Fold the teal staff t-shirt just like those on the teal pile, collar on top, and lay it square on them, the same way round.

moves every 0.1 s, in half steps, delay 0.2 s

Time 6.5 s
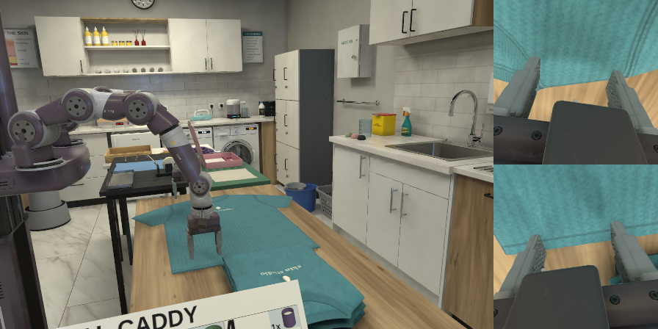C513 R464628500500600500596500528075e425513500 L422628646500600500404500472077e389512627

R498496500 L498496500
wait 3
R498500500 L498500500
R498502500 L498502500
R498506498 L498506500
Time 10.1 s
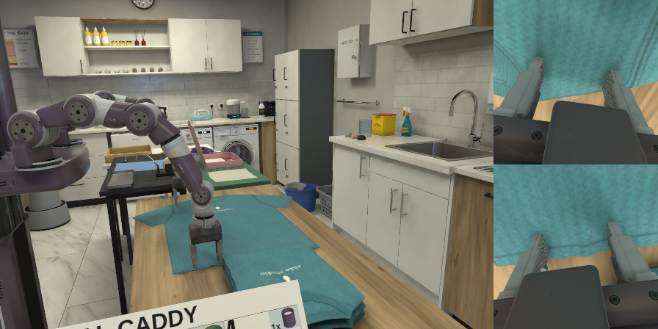C513 R465635499500600500596500528068e426521499 L421637647500600500404500473069e389520628

hold
R496506499500500500500
hold
R496506499500500500494 L498504500500498500495
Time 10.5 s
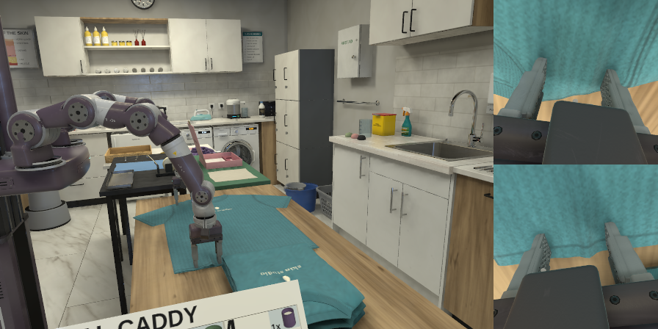C513 R466635499500600501596500528063e426521499 L421637647500600500404500473063e389520628

hold
hold
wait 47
R496506499500500502495 L498504500500500500494
hold
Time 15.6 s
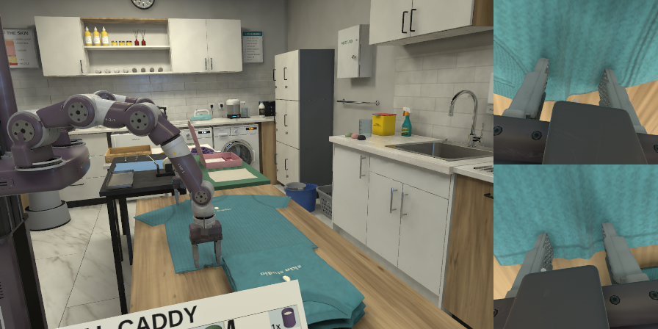C513 R466635499500600500596500528057e426521499 L421637647500600500404500472058e389520629

hold
R496506499500500500497
hold
hold
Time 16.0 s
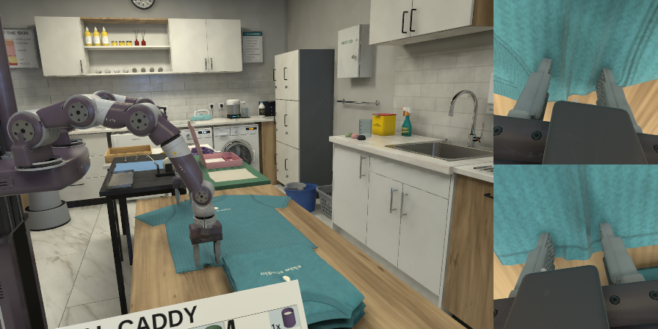C513 R466635499500600500596500528053e426521499 L421637647500600500404500472052e389520629

R496506499500500500497 L498504498502500500494
hold
R496506499500500502497 L498504500500500500500
hold
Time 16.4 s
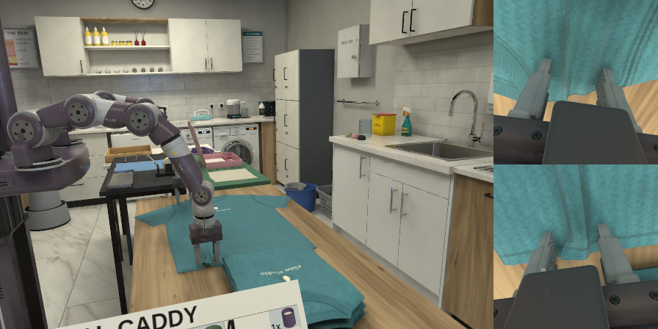C513 R466635499500600500596500528047e426521499 L421637647500600500404500472051e389520628

hold
hold
R496506499502500500497 L498504500500500500495
hold
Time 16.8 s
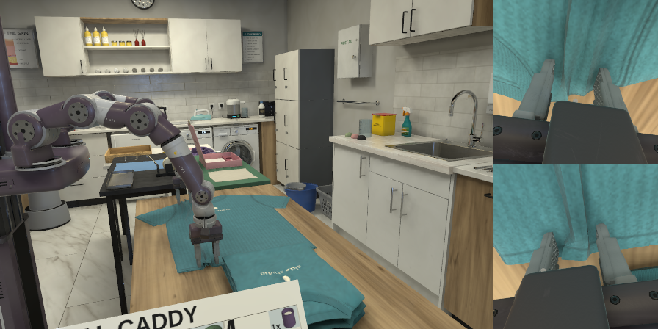C513 R466635499500600500596500528044e426521499 L421637647500600500404500472046e389520628

hold
hold
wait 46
R496506499500500500494 L496504499500500500494
hold
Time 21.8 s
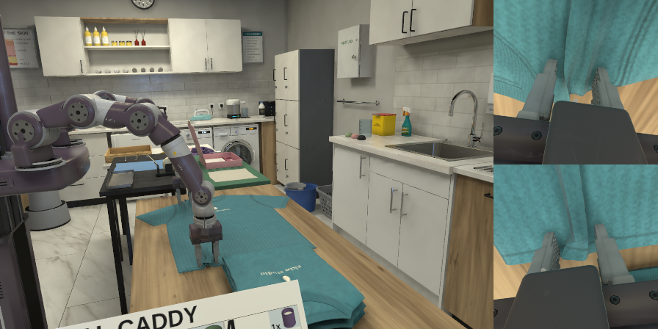C513 R466635499500600501596500528042e426521499 L421637647500600500404500473042e389520628

hold
hold
R494506499500502502494 L498504498502500500494
hold
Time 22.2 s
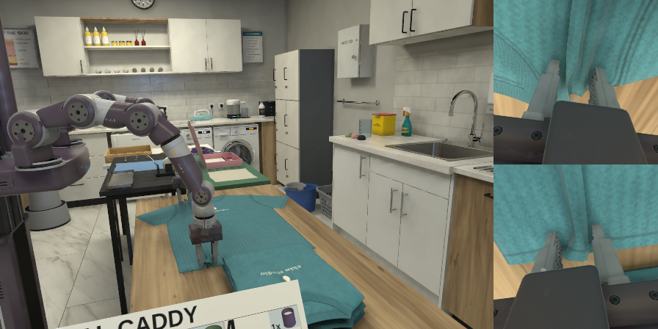C513 R466635499500600501596499529036e426521499 L421637647500600500404500473036e389520629

hold
hold
R496506501500500500495 L496504499500500500495
hold
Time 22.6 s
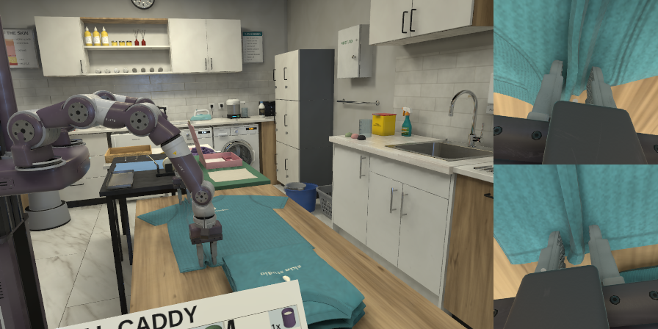C513 R466635499500600500596500528030e426521499 L421637647500600501404500473030e389520628

R496506499500500500497
hold
R496506499500500502497 L498504500500500502494
hold
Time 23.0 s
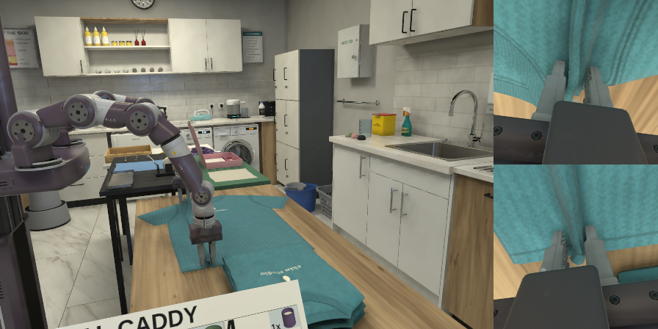C513 R466635499500600500596500528023e426521499 L421637647500600500404500473025e389520628

R496506499500500500497 L498504500500500500500
hold
R496506499502500500496 L498504500500500500495
hold
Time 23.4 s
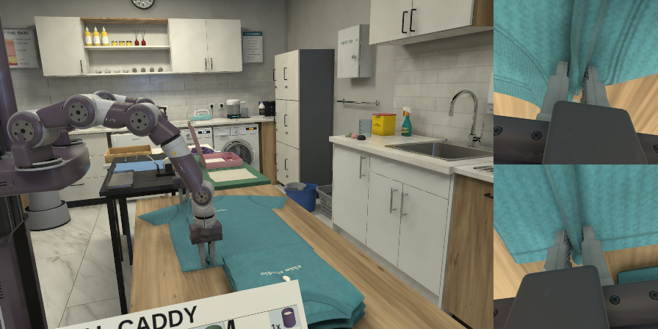C513 R466635499500600500596500528017e426521499 L421637647500600500404500473019e389520628

L496504497500500500497
hold
R496506499500500502493 L496504499500500500494
R496506499500500502493 L496504499500500500494
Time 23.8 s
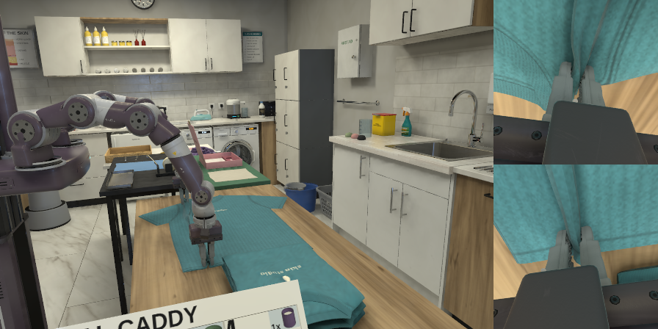C513 R466635499500600501596500528014e426521499 L421637647500600500404500473012e389520628

R496506501500500500500
hold
R496506499
hold
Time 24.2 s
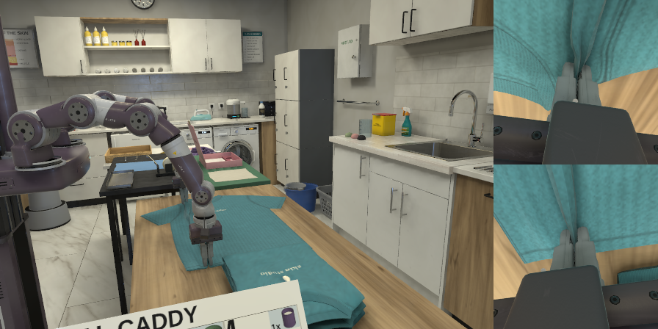C513 R466635499500600501596500528006e426521499 L421636647500600500404500473006e389520629

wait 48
R496504499 L496500499
R496496499e502496500 L496492499e502494498
R496482499e502482500 L498480500e504482499
R498466500e502470500 L498466500e502468498
R498452500e500458502 L496454499e502458498
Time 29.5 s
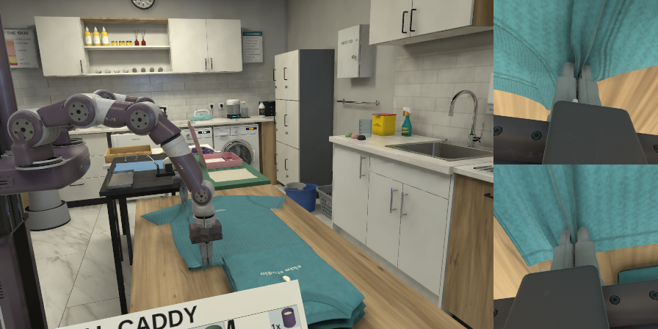C513 R465634499500600501596500528006e426520499 L421635647500600500404500473006e389519629

R496444499e500450502 L496444499e500450498
R498444500e500450502 L498442500e500450498
R498450500e500456502 L500448500e502456498
R498454500e500460502 L500454500e502460500
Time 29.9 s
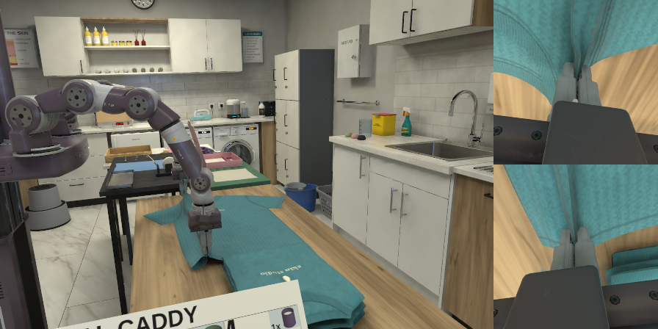C513 R465623499500600501596500528006e426510499 L421625647500600500404500473006e389509629

R498456500e502462500 L498458500e502462500
R498454500e502460500 L498456500e502460500
R498452500e500458500 L498452500e500458498
R496458499e500464502 L496458499e500464498
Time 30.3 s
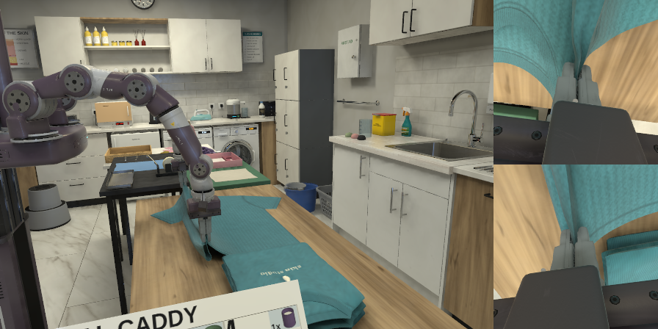C513 R465613499500600501596500528006e426500499 L421615647500600500404500473006e389499629

R496466499e502472500 L496466499e502470500
R498464500e502470500 L498464500e502468500
R498462500e502466500 L500460500e500466498
R498462500e500466500 L498462500e500468498
